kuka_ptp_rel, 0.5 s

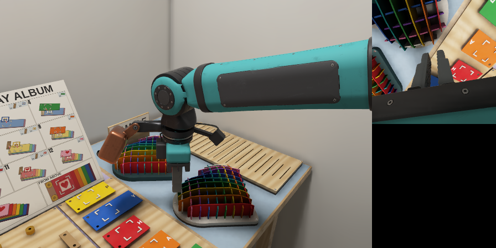R joints -52 -3 109 0 73 -40, 401 443 82, 0 0 -100, -100 -4 0, 12. Base. Camera -108 450 482, 90 -4 -44, -3 -100 3

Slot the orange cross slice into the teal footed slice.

PTP_REL {A1 8.47, A2 -4.07, A3 -1.29, A4 0.18, A5 5.22, A6 -8.59}
GRIP(93.6)
